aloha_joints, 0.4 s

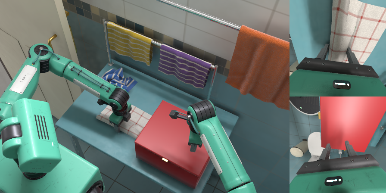R joints 100 67 -85 120 -79 100 -55, 473 -329 233, 0 0 -100, 94 34 0, 50. L joints 86 23 -103 108 82 -77 -3, 491 31 16, -1 0 -100, 100 2 -1, 61. Torso joints 561. Base. Camera -87 -480 1328, 48 31 -82, 53 -85 -1
[1.503, 0.402, -1.802, 1.881, 1.435, -1.349, -0.051, 0.55, 1.746, 1.173, -1.484, 2.097, -1.383, 1.747, -0.969, 0.45, 0.561, 0.000, 0.000, 0.000]

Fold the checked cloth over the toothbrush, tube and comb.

[1.501, 0.404, -1.803, 1.884, 1.427, -1.344, -0.048, 0.50, 1.746, 1.173, -1.483, 2.097, -1.383, 1.747, -0.969, 0.45, 0.561, 0.000, 0.000, 0.000]
